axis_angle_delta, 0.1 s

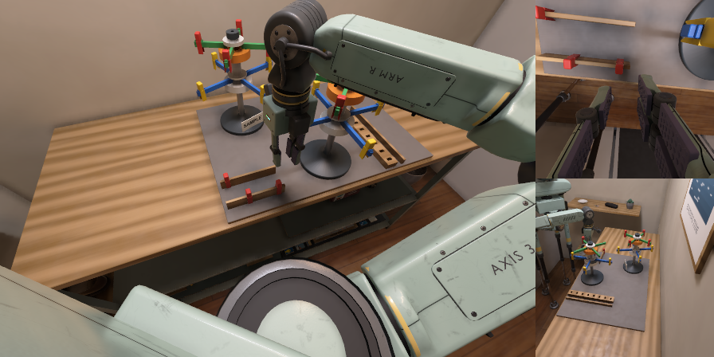R 556 96 166, -1 0 -100, 71 -71 0, 28. Base. Camera 225 24 537, 56 19 -81, 33 -95 0

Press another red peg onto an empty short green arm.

position: -0.4 0.7 -3.9; rotation: 0.03 -0.09 -1.00 5.0
